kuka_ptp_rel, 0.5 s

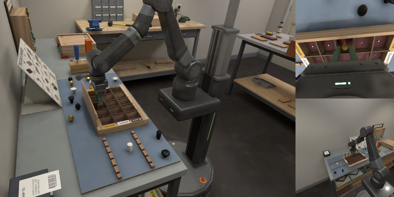R joints -6 41 85 0 54 7, 570 -16 76, 0 -1 -100, -2 -100 1, 27. Torso joints 476. Base. Camera 781 896 660, -40 -75 -52, -90 44 6

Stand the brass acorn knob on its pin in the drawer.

PTP_REL {A1 -0.66, A2 1.50, A3 -14.67, A4 0.04, A5 13.24, A6 0.57}
GRIP(43.9)
